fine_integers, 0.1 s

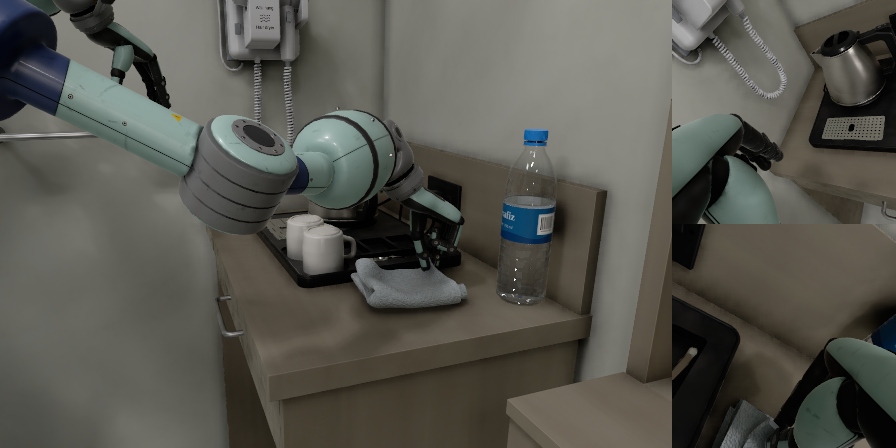R 602 -575 841, -1 2 -100, 58 -82 -3, 0, tips 15 37 125, 17 52 126, 6 43 65, -10 41 58. L 483 -84 1092, 0 0 -100, -100 0 0, 96, tips 15 12 123, 21 -106 124, 4 -106 125, -13 -107 122. Camera -191 -787 1135, 86 42 -27, 44 -90 0
60237,-57546,84113,-29693,-9453,65,0,1511,3733,12545,1652,5193,12574,638,4325,6531,-976,4120,5760,48267,-8379,109203,-22219,22189,-4,9600,1502,1196,12309,2112,-10564,12424,397,-10617,12530,-1256,-10691,12154

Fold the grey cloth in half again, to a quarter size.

60777,-57166,84123,-29691,-9456,62,0,1601,4973,12164,1851,4028,12181,638,4425,6330,-975,4184,5613,48268,-8377,109202,-22219,22188,-12,9600,1502,1196,12309,2112,-10564,12425,397,-10617,12531,-1256,-10691,12154
